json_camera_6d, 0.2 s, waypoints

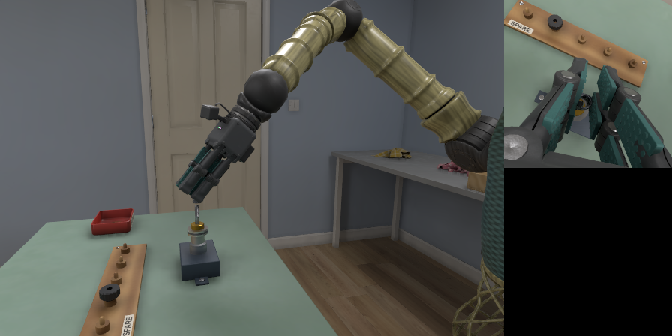R -110 35 605, -60 80 -10, -40 -18 90, 15. Camera 313, 0 -98 -19
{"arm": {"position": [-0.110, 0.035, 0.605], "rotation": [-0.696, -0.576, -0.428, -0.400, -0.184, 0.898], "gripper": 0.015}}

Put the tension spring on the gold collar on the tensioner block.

{"arm": {"position": [-0.110, 0.041, 0.606], "rotation": [-0.689, -0.574, -0.442, -0.415, -0.186, 0.890], "gripper": 0.009}}
